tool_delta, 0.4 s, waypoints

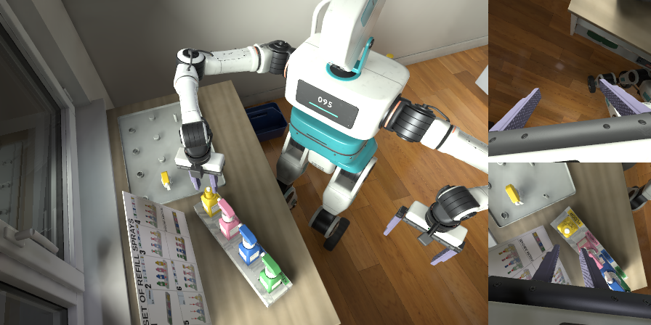R -138 899 517, 0 100 -1, 98 0 -22, 44. L 451 914 330, 0 100 0, -78 0 63, 128. Base. Camera 1168, -2 83 56, 100 2 0

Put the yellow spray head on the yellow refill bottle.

R532438521500500580500 L500500500 B500500500
